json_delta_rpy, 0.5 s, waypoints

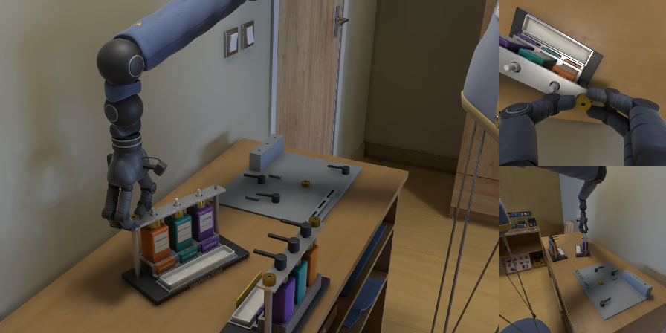R 898 -51 165, 0 0 -100, 42 91 0, 15, tips 0 -22 159, 15 15 160, -15 17 161. Base. Camera 705 1090 841, -5 -90 -43, -100 5 1

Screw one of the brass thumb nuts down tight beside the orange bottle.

{"arm": {"position": {"x": -0.9, "y": 0.1, "z": 0.4}, "rotation": {"roll": 0.0, "pitch": 0.0, "yaw": -1.3}, "grip": 0.09, "thumb": {"thumb_x": 0.0, "thumb_y": -1.0, "thumb_z": 0.0}, "index": {"index_x": 0.0, "index_y": 1.0, "index_z": 0.0}, "middle": {"middle_x": 0.0, "middle_y": 0.1, "middle_z": 1.0}}}
